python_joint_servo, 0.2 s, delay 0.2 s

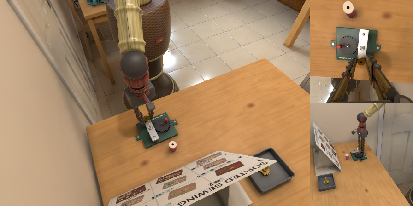R joints 35 44 24 64 0 48 153, 621 -409 59, 0 0 -100, -14 -99 0, 30. Torso joints 248. Camera 1016 -604 714, -52 32 -79, 62 78 -9
arm.servo_j([0.608, 0.771, 0.411, 1.122, 0.004, 0.835, 2.672])
arm.gripper.move(0.030)
torso.move(0.248)

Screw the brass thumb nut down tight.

arm.servo_j([0.608, 0.772, 0.412, 1.120, -0.001, 0.838, 1.764])
